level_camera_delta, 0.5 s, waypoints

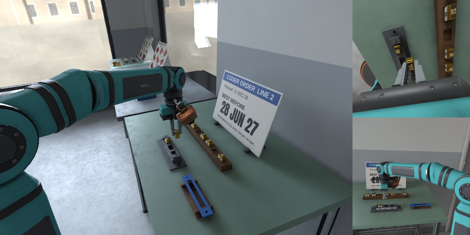R -30 438 736, 0 100 0, 95 0 32, 17. Camera 524, -3 45 89, 100 7 0

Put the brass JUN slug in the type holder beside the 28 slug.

R473530479500500500483
